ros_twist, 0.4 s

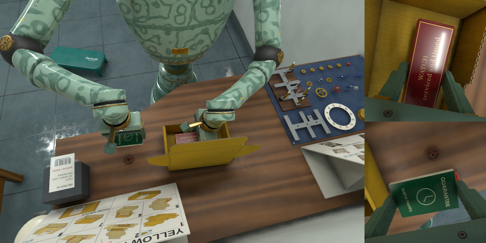R 445 -203 132, 0 -1 -100, 1 -100 1, 88. L 446 21 59, -1 -26 -96, -100 0 1, 51. Base. Camera 709 -75 757, -43 7 -90, 12 99 2

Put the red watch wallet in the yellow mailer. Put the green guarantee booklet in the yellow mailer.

right_twist: {linear: {x: 0.000, y: 0.000, z: 0.000}, angular: {x: 0.00, y: 0.00, z: 0.00}}
right_gripper: {position: 0.078}
left_twist: {linear: {x: 0.012, y: -0.017, z: -0.076}, angular: {x: 0.00, y: 0.00, z: 0.00}}
left_gripper: {position: 0.041}
cmd_vel: {linear: {x: 0.000, y: 0.000}, angular: {z: 0.000}}
